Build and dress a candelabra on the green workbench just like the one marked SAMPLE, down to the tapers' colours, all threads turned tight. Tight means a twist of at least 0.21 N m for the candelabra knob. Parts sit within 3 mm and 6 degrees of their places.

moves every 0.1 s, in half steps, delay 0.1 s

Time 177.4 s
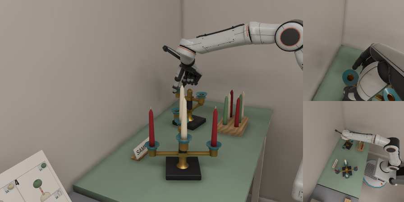C521 R532612595469593521556500583039t521524676i521609678m509561600r486558587l469556579e623536496

Rr500500503l501500502
Rr500499504l501500502
Rm500500501r500499504l501500502
R502496498l500500502
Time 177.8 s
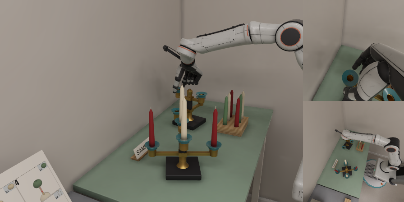C521 R533612596469593521556501583040t521524676i521609678m509562605r486557592l470556583e623536496

R507484497l500499502
R511472494r500500501
R513468494
R511470494l501500500
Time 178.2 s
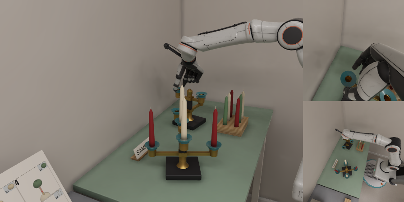C521 R534608595468593521556500583040t521524676i521609678m509562605r486557594l469555585e624535495

hold
R502494498
hold
hold
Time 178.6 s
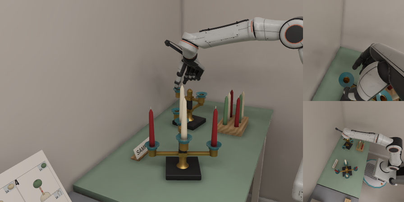C521 R535606594469593521556501583040t521524676i521609678m509562605r486557594l470555585e626534494

hold
Rt500495501i501506501m499500506
Rt500484502i504518502m498504529
Rt500473501i506531500m498534559
Rt500473499i509528498m500567559
Rt500480498i507518498m501577536
